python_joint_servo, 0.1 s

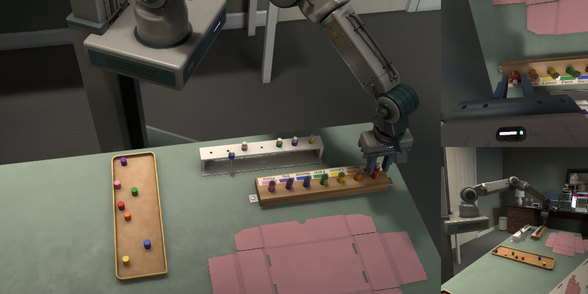R joints 6 69 -25 55 29 60 30, 724 -186 70, 4 3 -100, -86 -50 -5, 28. Torso joints 556. Base. Camera 659 -1085 1091, -24 61 -76, 93 37 0
arm.servo_j([0.099, 1.200, -0.432, 0.953, 0.510, 1.046, 0.522])
arm.gripper.move(0.028)
torso.move(0.556)
base.move(0.000, 0.000, 0.000)

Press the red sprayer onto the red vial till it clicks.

arm.servo_j([0.099, 1.198, -0.431, 0.958, 0.511, 1.041, 0.520])
